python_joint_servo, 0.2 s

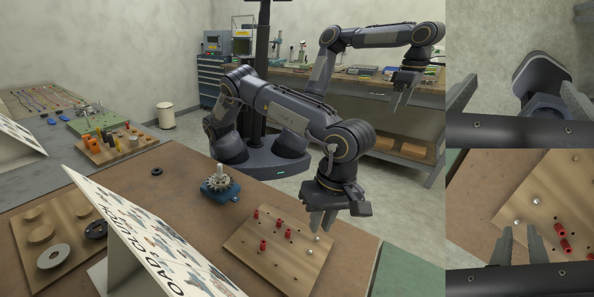R joints -22 55 0 50 -18 83 29, 597 -36 67, -1 0 -100, -7 -100 0, 18. L joints 2 -14 -15 93 -23 94 8, 273 421 221, 0 0 -100, 48 -88 0, 110. Torso joints 421. Base. Camera 893 -303 464, -86 13 -49, 15 99 -1
right.servo_j([-0.384, 0.962, -0.007, 0.870, -0.316, 1.456, 0.507])
right.gripper.move(0.018)
left.servo_j([0.037, -0.247, -0.265, 1.616, -0.402, 1.644, 0.148])
left.gripper.move(0.110)
torso.move(0.421)
base.move(0.000, 0.000, 0.000)

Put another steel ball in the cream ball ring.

right.servo_j([-0.384, 0.992, -0.006, 0.853, -0.322, 1.440, 0.490])
